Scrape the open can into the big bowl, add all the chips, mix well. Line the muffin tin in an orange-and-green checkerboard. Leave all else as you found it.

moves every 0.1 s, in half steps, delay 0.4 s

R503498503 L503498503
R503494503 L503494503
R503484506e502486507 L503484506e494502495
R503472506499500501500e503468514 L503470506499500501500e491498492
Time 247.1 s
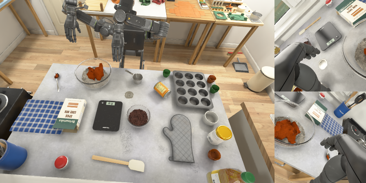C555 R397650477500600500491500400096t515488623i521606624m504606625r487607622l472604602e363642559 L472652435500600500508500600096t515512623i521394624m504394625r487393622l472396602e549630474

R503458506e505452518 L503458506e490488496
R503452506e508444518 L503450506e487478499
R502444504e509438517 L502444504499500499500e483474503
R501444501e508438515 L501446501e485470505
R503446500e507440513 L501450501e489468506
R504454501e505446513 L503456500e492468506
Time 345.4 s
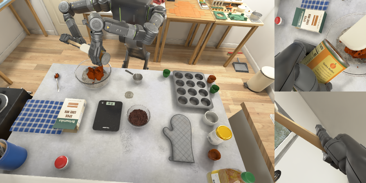C555 R380648446467497406504400502000t565598576i523544558m505545553r487542547l472538545e362641553 L451644415531590530559457568057t517490624i520416624m504419626r487418621l472413610e523615438

hold
hold
hold
R529494486501502499500 Le504490501
R552490472501506499500 L503500503499500499500
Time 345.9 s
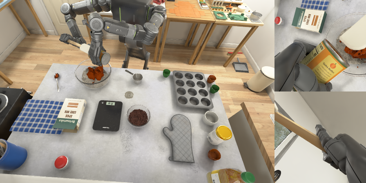C555 R380648446467497406504400502000t565598576i523544558m505545553r487542547l472538545e363644555 L451644415531590530559457568057t517490624i520416624m504419626r487418621l472413610e523615437

R564484461
R555484462
R551482463
R551482463499500499500
R560478454497500497500e519520433
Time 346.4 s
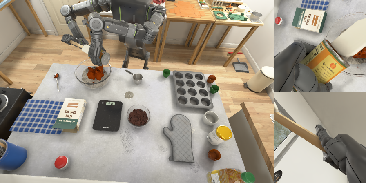C555 R388647441464498407504400501000t565598576i523544558m505545553r487542547l472538545e364647548 L451645415532590530558457569057t517490624i520416624m504419626r487418621l472413610e523614438

R566476447498502496500e527522421
R555482456e525516436
R533492474501504499500 Ll500501500
R512506490507502498500 L503496503494502497500e503486503
R504516496511498497500 L499492504487504496500e497480503
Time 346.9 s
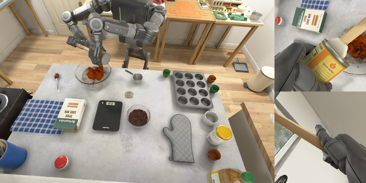C555 R401643430464497407503400502000t566597576i523543558m505545553r487542547l472538545e368653533 L451645415532590530558457569057t517490624i520416624m504419626r488418621l472413610e523614438

R500522497514496497500 L500488503483504495500e497480503
R504524496515494495500 L500488503483506495500e494484503
R504516490524490489500 L501490499477508498500
R502508486532488484500 L501488499470512499500
R501502484535484481500 L500486497468514502500
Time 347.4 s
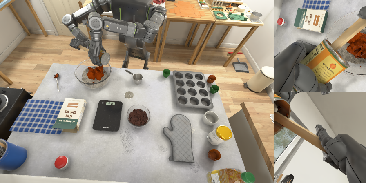C555 R405645426465504406502400495000t565598576i523543558m505545553r487542547l472538545e370653530 L451644415534591523559460570057t517490624i521416624m504419626r488418621l472413609e523611438

R501506484535482481500 L499486499469516504500
R497514492539484479500e482458519 L496492499471516511500
R497522500545484476500 L499496499472516521500
R497526509547486476500 L501500499475516526500
R498528511547486476500 L503500497477516528500e553532487
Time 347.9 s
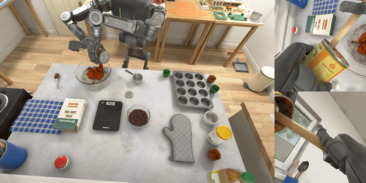C555 R405649422479530407489405472000t564598576i523544558m505545553r487542547l472538545e367648533 L450642413536593499566476571057t517490624i521416624m504419626r488418621l472413609e526609437

R498528514547484476500 L503500497477514528500
R498530517547484473500e487446523 L501500499477512528500
R501526520549484472500 L501498499477512530500
R502526521550484473500 L501500499477512530500
R505526524550482473500 L504502498478510532500
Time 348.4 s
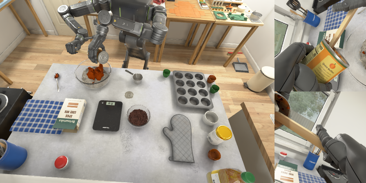C555 R404657424502565424474427437000t564598575i523544558m505545553r487542547l472538545e363638539 L449643411514596475577505564057t517490624i521416624m504419626r488418621l472413609e538615434

R505522527549482472500 L503500500478508532500
R505520530547484473500 L503500500478506532500
R507518531547484473500 L501502499478506532500
R504516537550484473500e501482493 L503502500478504532500
R501516542553482470500 L503504500476502535500
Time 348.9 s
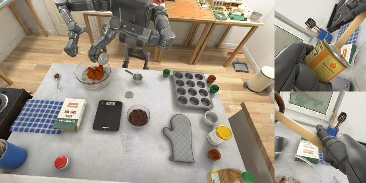C555 R405665430530585456469465412000t564598575i523544558m505545553r487542547l472538545e361626542 L448643410487589457576537553057t518490624i521416624m504419626r488418621l472413609e551623433

R500514547554480469500 L504504501473500535500
R500510547554478469500 L504502501470496535500
R501508545553476467500 L506498503468494531500
R503508547550476465500 L506498503467492529500
R503508547548478460500 L507496501464492527500e499558518
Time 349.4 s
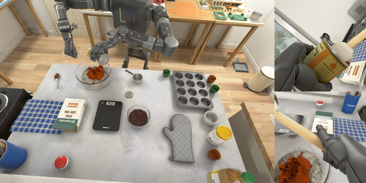C555 R405669440556583498476513404000t564598575i523544558m505545553r487542547l472538545e362621540 L447644410462571441563567540057t518490624i521416624m504419626r488418621l472413609e558638435

R503506547547480462500 L506496500464494524500
R501502542542486470500 L503496500468496516500
R498498534533492479500 L503498500476498511500
R497494527525496488500 L503496500482498508500
R495492520520494491500 L503496500483498506500
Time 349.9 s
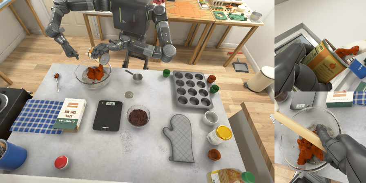C555 R406670452576553538502556417000t564599575i523544558m505545553r487542547l472538545e363625533 L447642410451541423543588520057t517490623i521416624m504419625r488418621l472413609e560653440

R492492520518494490500 L501496499485500505500
R489492523518494487500 L503496500484502502500
R482478525520496494500e501490499 L503494500486502503500
R475462523523498505500e501474496 L501494501487502502500e501500501
R468450519524498512500 L503496503490500502500
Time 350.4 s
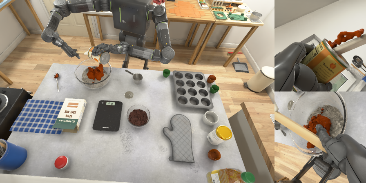C555 R404669459580532551514573433000t565598575i523544558m505545553r487542547l472538545e364627529 L447641410449524417536593505057t518490624i521416624m504419625r488418621l472413609e560659442

R468448516522496515500 L504492501493500502500
R476468508498500523500 L503502500508498494500
R487486499470508535500 L503498500524496487500
R493498496452512542500 L503496503535494481500
R496500496448514544500 L504498504539494479500e489456479
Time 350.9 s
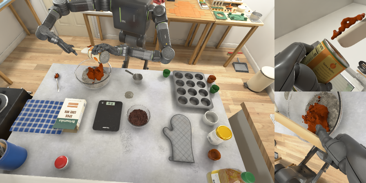C555 R397660465579523557513584448000t565598576i523544558m505545553r487542547l472538545e365622528 L447640410448515416535594495057t517490624i521416624m504419625r488418621l472413609e560660443

R496498496446514543500 L504500504538494478500
R496500493447514541500e491494579 L504502501538494478500
R494500492447514541500 L503500500538494478500
R494502492447514541500 L504500501539494476500
R494502492446514540500 L503500503537494475500e477446484
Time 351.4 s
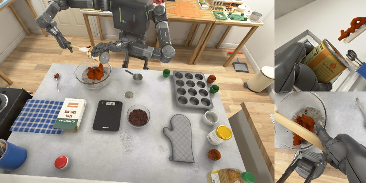C555 R394661463568564535482561423000t565598576i523544558m505545553r487542547l472538545e361619544 L447641410456544422548585521057t517490624i521416624m504419625r488418621l472413609e558652439

R493500490446512540500 L504498504536494476500
R491500489446512540500 L504498504536492476500
R493498487445512541500 L504500504536492476500
R493496487446512537500 L503500503535492478500
R493496487450512535500 L504498501533494479500
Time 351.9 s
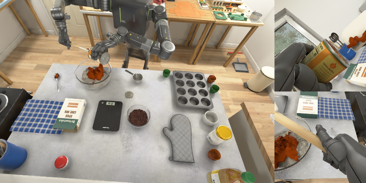C555 R391663459542591493458512410000t565598576i523544558m505545553r487542547l472538545e361620561 L448643410472574439562563547057t517490624i521416624m504419625r488418621l472413609e553640435

R494496489458510530500 L506498503528494482500e476468496
R498494490468506522500 L504498504521496487500
R500492494479502513500 L504498501511498491500
hold
R503496500497502500500
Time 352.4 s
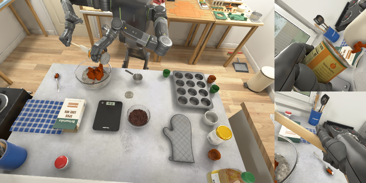C555 R387663454510587452454462420000t565598576i523544558m505545553r487542547l472538545e362624569 L449644412490592461567534565057t517490624i521416624m504419625r488418621l472413609e546631434

hold
hold
hold
L503498503
R503496503503500497500 L503498503497500503500
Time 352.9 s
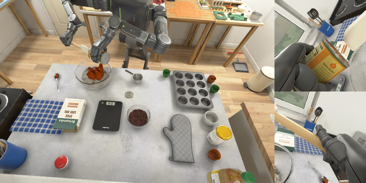C555 R387662453505583444455452425000t565598576i523544558m505545553r487542547l472538545e362625569 L449644412495594466568528567057t517490624i521416624m504419625r488418621l472413609e544629433

R510496507519498485500 L503496503488500510500
R516496509536496473500 L503496500476502516500
R522494512547494467500 L503496500469504521500
R522494512551492463500 L504498498467506521500
R520492511553490462500e497474456 L503496500465506522500
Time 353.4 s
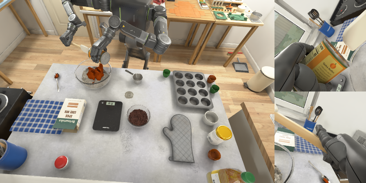C555 R387662453508585448453457422000t565598576i523544558m505545553r487542547l472538545e362625569 L449644412492593463567532567057t517490624i521416624m504419625r488418621l472413609e545630433

R519490509554488460500e497474448 L501496501462506522500
R533488500554488460500e498472432 L501494501462508522500
R551490490554488457500e503474409 L501498501462508519500
R565484481552488456500 L503492500460508520500
R563480480552488456500 L503494500460508520500e520540514
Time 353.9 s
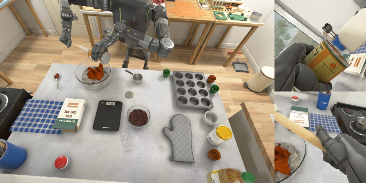C555 R392661457538592488454508412000t565598576i523544558m505545553r487542547l472538545e361619560 L448643411474575440561561550057t517490624i521416624m504419625r488418621l472413609e552638435

R559476481551486457500 L503492500460508520500
R556472481551486457500 L501492501461510518500
R552468480548486460500 L501494501464508518500e516536515
R545462482542488468500 L501494501469508518500
R542456482537488472500 L501496501472508518500
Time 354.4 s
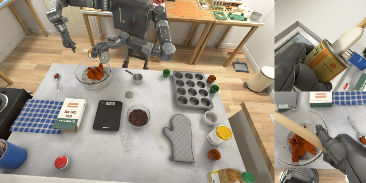C555 R406657455567567531476559423000t565598576i523544558m505545553r487542547l472538545e363614536 L447641410459547422552583522057t517490624i521416624m504419625r488418621l472413609e558648438

R539456479536490473500 L504496501475506515500
R533466482526492481500 L504496501482504510500
R525480488 L503498503492502506500
R517490497500496497500
R510496504497496500500
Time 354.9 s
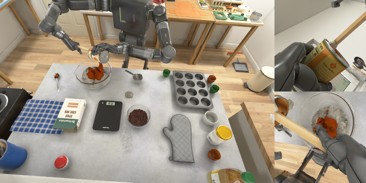C555 R417647450577530557504586449000t564598576i523544558m505545553r487542547l472538545e371615514 L447639410449518416540592496057t517490624i521416624m504419625r488418621l472413609e561657441

R510506507496496502500 L500498503501500499500
R513518507493496504500 L500500500504500498500
R516530507490496507500 L501498499506498497500
R516534507489498509500 L503498500506498497500
R513530504479502516500 L501496501513496493500
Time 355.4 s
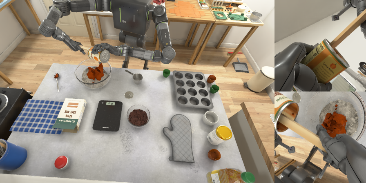C555 R421645449576525560507589454000t564598575i523544558m505545553r487542547l472538545e374615510 L447639410448514416537592493057t517490623i521416624m504419625r488418621l472413609e561658442

R507524501467504526500e484480534 L501498501522494488500e493472487
R503518497457508537500 L501496501531492485500
R501518496453508541500 L500496503533492482500
R500518494453508541500 L501498501535492481500
R497516492454508540500 L501498501535494481500
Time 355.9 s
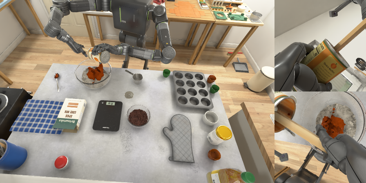C555 R423652448575540553496582443000t565598575i523544558m505545553r487542547l472538545e371615515 L447640409451525416542591502057t517490623i521416624m504419625r487418621l472413609e560656441

R497516489453510541500 L503498503535494481500
R495514487453508541500 L503496503535494481500e480452484
R494512486453508541500 L503496503533492482500
R491508486454508540500e498488517 L503496503533492482500
R491506486454508540500 L503498503532494481500
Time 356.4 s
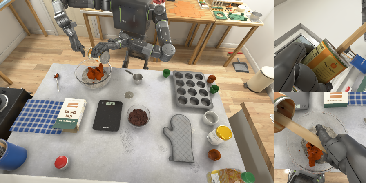C555 R421658445560577523468549419000t565598575i523544558m505545553r487542547l472538545e367610526 L448642410462555425554579530057t518490624i520416624m504419625r488418621l472413609e556647437

R490504485454510540500 L503498503532494481500
R491502483454510540500 L504498504533494482500
R490500482456510538500 L504498504533494482500
R491498483457508537500 L504498504532496481500e474464495
R490496485457508537500 L503500503531496482500
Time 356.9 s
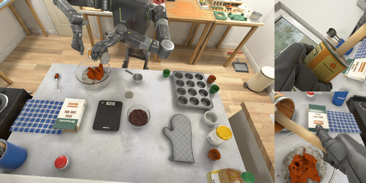C555 R417660439533593484452502412000t565598575i523544558m505545553r487542547l472538545e365609532 L448643411477578442562558553057t518490624i520416624m504419625r488418621l472413609e551638435

R490492485457510537500e504524476 L503498503532494484500
R488490483456510535500e508526471 L504498504532494484500
R488486483456510535500e509530470 L504498504531496482500
R488488486456510535500e508534469 L504502504531496482500
R490484488457510534500 L503498503531496482500
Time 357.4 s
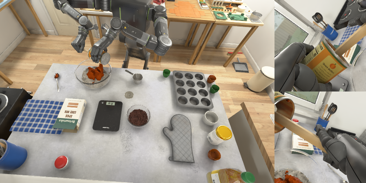C555 R413659434504586449453456423000t565598576i523544558m505545553r487542547l472538545e365615530 L449645412492594466567531568057t517490623i520416624m504419625r488418621l472413609e545631434

R490480488458508532500 L503494503529496484500
R489490500471504522500 L503504503522498488500
R488490516487498507500 L502500504508498497500
R471496536497496500500 L504498504
R451500550
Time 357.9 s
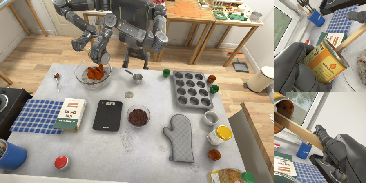C555 R409655429479559422468421449000t565598576i523543558m505545553r487542547l472538545e366623524 L450645413507599492567501575057t517490623i521416624m504419625r487418621l472413609e537625434

R431504556499500501500e477500597
R427506554e482500604 L501498501501500499500
R428506553497502500500e489504602
R428504553496502502500 L503496500501500499500
R446498537485502510500 L504498498510498493500
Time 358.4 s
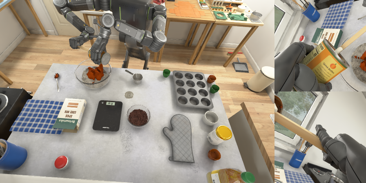C555 R399654437479553418472416453000t565598576i523544558m505545553r487542547l472538545e362624539 L450645414509600496566498575057t517490623i521416624m504419625r487418621l472413609e536625434

R466492515469504521500 L506500500522496485500
R484484499457504528500 L504496501531496479500e463468507
R490480493453506533500 L501498501533498479500e463456510
R491478497450506533500e503520445 L501496501532498478500e458452513
R494476500451506531500e504518443 L503496503532496478500e457456517
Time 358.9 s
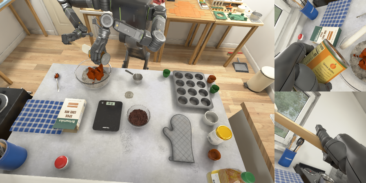C555 R384654447474543413477410463000t565598576i523544558m505545553r487542547l472538545e361626557 L450645414514599503565488575057t517490623i521416624m504419625r487418621l472413609e533624434

R497480503464504524500 L504496504524496484500
hold
R503494503494500503500
L506496503
hold
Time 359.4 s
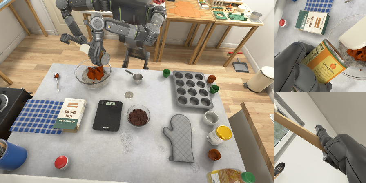C555 R381649446465500406502400499000t565598576i523544558m505545553r487542547l472538545e361631546 L451645415531590529558457570057t517490623i521416624m504419625r487418621l472413609e523614437

hold
hold
hold
Re500514511
R504496501e501524520
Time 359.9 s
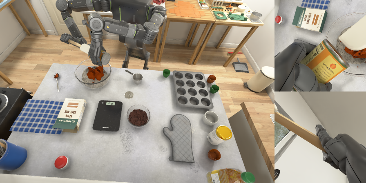C555 R381648446465497406503400502000t565598576i523544558m505545553r487542547l472538545e361632545 L451645415531590530557457569057t517490623i521416624m504419625r487418621l472413609e523614438

Re502532524
Re503532523
Re502528524
Re503526520
Re505528518
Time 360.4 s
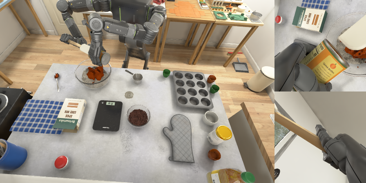C555 R381648446465497406503400502000t565598576i523544558m505545553r487542547l472538545e361635548 L451645415531590530557457569057t517490623i521416624m504419625r487418621l472413609e523614438

Re505526518
hold
hold
hold
hold
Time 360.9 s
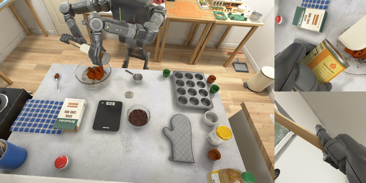C555 R381648446465497406503400502000t565598576i523544558m505545553r487542547l472538545e362642553 L451645415531590530557457569057t517490623i521416624m504419625r487418621l472413609e523614438

hold
R526494486500502500500
R550490470 L503498503501500501500
R561486461499502499500
R555484462
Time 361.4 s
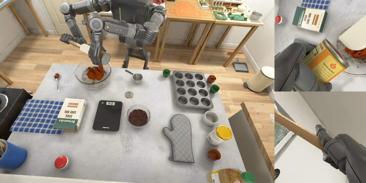C555 R381648446465497406503400502000t565598576i523544558m505545553r487542547l472538545e363643554 L451645415531590530557457569057t517490623i521416624m504419625r487418621l472413609e523614438

R551482463
R551480463499500499500
R560478454498502496500
R566476447
R555482456499502499500
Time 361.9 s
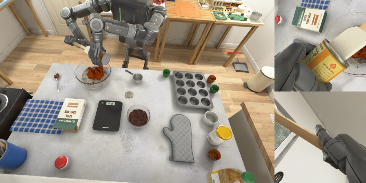C555 R392646437463497407503400502000t565598576i523544558m505545553r487542547l472538545e365649542 L451645415531590531558456569057t517490623i521416624m504419625r487418621l472413609e523614437

R533492474500504500500
R512506490506502497500 L503496503494500497500
R503516497511498497500 L502492504487502496500
R500524497515496495500 L499490504483504495500
R503524494518494495500 L500490503481504493500
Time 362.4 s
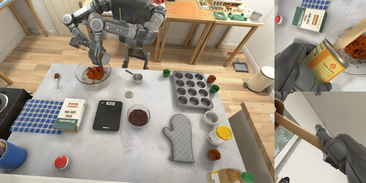C555 R405642427462497407503400502000t566597576i523543558m505545553r487542547l472538545e370654529 L451645415531590531558457569057t517490623i521416624m504419625r487418621l472413609e523614438

R504514490524492489500 L500490500477508495500
R501506487529488484500e485470510 L501488499470512499500
R500504483535486481500 L500486497468516502500
R500506483536484479500 L499486499468516505500
R497512492539484479500 L499492499472516512500
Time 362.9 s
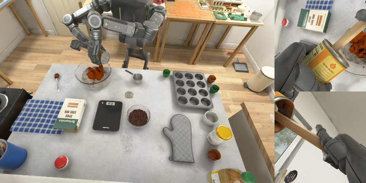C555 R405647425468511406498401489000t564598575i523544558m505545553r487542547l472538545e369653531 L451643414536592518558463573057t517490623i521416624m504419625r488418621l472413609e522612438

R496522502545484479500 L499496499474516519500e546506489
R495526509547486476500 L500500497475516526500
R498526511547486476500 L503498497477516528500
R500528514549486475500 L503500497477514528500
R499528516549484475500e488444519 L501500499478512529500
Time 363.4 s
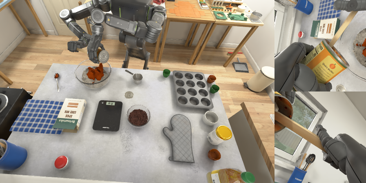C555 R404652422486544411482411459000t564598575i523544558m505545553r487542547l472538545e365644535 L450642412529595489570487570057t517490623i521416624m504419625r488418621l472413609e530612436

R499528518550484473500 L500502500477512530500
R499526521550484473500 L501500499477512530500
R504524525550484473500 L501500499477510530500
R505524527547484473500 L503500500478508532500
R506522528549484472500 L503500500478506532500
